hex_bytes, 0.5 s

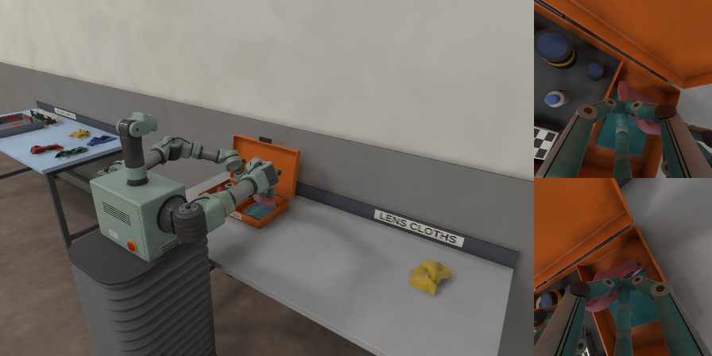R 17 852 1592, 25 84 48, -5 50 -86, 0, tips 0 -12 145, 6 3 143, -4 4 143. L -72 853 1660, 39 84 37, 82 -50 27, 0, tips 0 10 144, 4 0 142, -5 -5 143. Base. Camera 966, 0 43 90, 100 -1 0

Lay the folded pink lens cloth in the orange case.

7289A987678C7BE810FFF80080080080080080080080080072C67684B8747C37F5FFF800800800800800800800800800800800800
